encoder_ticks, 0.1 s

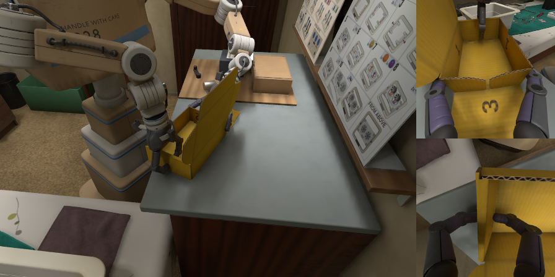R joints 98 8 -114 76 -63 6 59, 476 -122 16, 13 6 -99, -17 98 4, 21, tips 0 -18 128, 0 19 130. L joints 70 41 -92 85 -25 27 142, 443 78 41, 7 -88 -47, -100 -8 0, 126, tips 0 82 143, 0 -80 144. Torso joints 448. Base. Camera 844 -422 535, -46 58 -67, 78 62 1
3167,2142,754,2910,1331,2113,2725,21,0,-18,128,0,19,130,2839,2509,999,3017,1766,2357,3666,126,0,82,143,0,-80,144,448,0,0,2048

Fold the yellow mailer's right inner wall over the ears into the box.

3167,2133,749,2907,1324,2109,2728,6,0,-2,118,0,-3,120,2835,2510,1001,3020,1770,2349,3667,126,0,61,150,0,-61,151,448,0,0,2048
